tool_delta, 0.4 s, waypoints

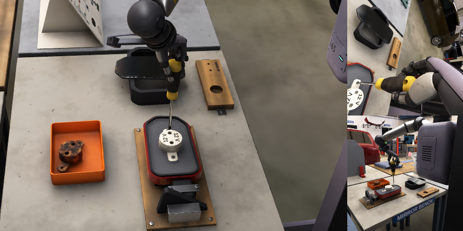R 42 739 965, 22 97 -13, 36 4 93, 25, tips 10 17 104, 20 54 104, 4 55 103, -8 36 47. Base. Camera 969, 4 67 74, 100 -6 0

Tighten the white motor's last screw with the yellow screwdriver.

R499497508532504625485t505530490i498487496m500489497r500500500 B499500500
